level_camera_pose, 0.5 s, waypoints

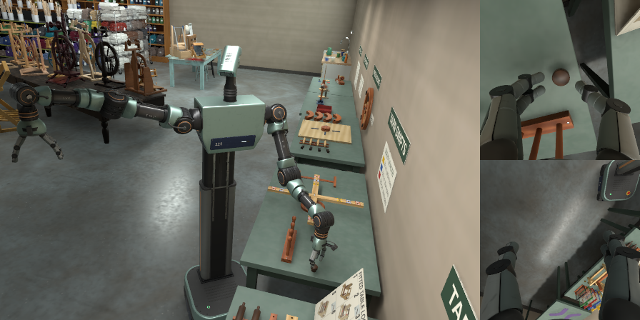R -716 574 1142, 0 100 0, 94 0 34, 126, tips 0 -75 146, 12 74 147, -12 74 147. L 416 1109 1246, 0 100 0, -60 0 -80, 47, tips 0 33 145, 12 -32 147, -12 -31 146. Base. Camera 1170, 2 43 90, 100 -5 0
R321644535500600500594500534126t500500500i500500500m500500500 L604777562500600500440500420047t500500500i500500500m500500500 B500500500

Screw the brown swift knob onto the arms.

L604779561500600500440500420047t500501500
